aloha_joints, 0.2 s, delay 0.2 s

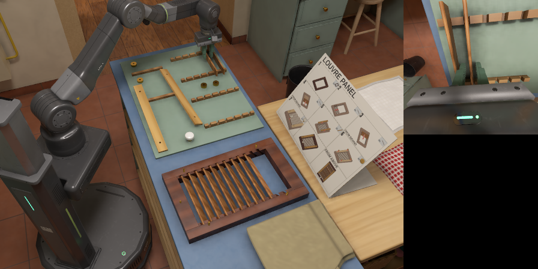R joints 30 63 38 0 78 113, 638 -410 927, 0 0 -100, -60 80 0, 22. Torso joints 451. Base. Camera -695 -747 2001, 62 17 -76, 27 -96 0
[0.526, 1.098, 0.672, 0.003, 1.370, 1.977, 0.20, 0.451, 0.000, 0.000, 0.000]

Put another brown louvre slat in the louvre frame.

[0.526, 1.098, 0.671, 0.003, 1.370, 1.977, 0.00, 0.451, 0.000, 0.000, 0.000]
